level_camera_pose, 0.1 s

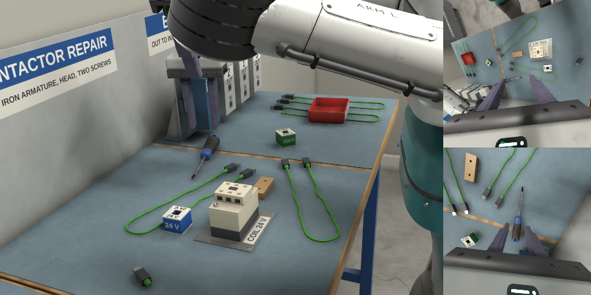R -71 383 1036, 3 100 5, -96 1 26, 44. L -42 168 777, 13 92 37, -42 39 -82, 70. Base. Camera 478, -3 40 92, 100 7 0
R482596509503600505404501526044 L489542444513592537458539418070 B500500500

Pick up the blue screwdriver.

R482600509501600506404500527044 L491538445518591538460542419070
